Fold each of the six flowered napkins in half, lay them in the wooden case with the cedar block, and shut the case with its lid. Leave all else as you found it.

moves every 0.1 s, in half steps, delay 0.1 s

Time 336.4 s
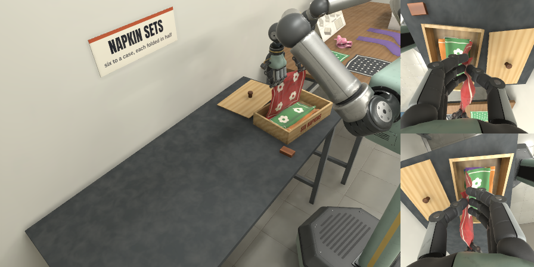C540 R611675569500600500562500421000t500493644i523507646m500509646r477507645e685585558 L572675538500600500439500579000t500507644i523493646m500490646r477494646e565585464

R519528479 L519526477
R519528477 L518526478
R519526477 L519528477e487508494
R519526477 L519528477e489508495
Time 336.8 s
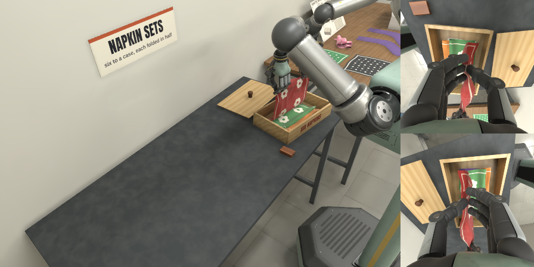C540 R615681564500600500562500421000t500493644i523507646m500509646r477507645e688587561 L576681533500600500439500579000t500507644i523493646m500490646r477494646e561587461

R520526475 L520526475e489510495
R520524475 L520524475e487510494
R520524475 L520524475
R520524475e503506507 L520524475
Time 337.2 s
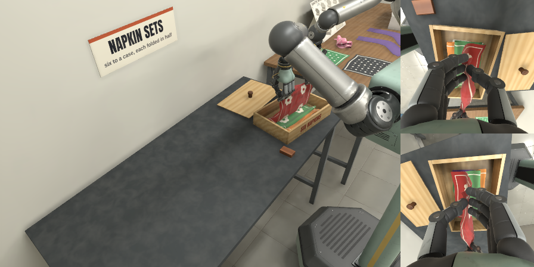C540 R619687559500600500562500421000t500493644i523507646m500509646r477507645e690589563 L580687528500600500439500579000t500507644i523493646m500490646r477494646e559589460

R520524475e502506504 L521524473
R521522473 L522522472
R522522472 L522522472
R521520473 L521520473
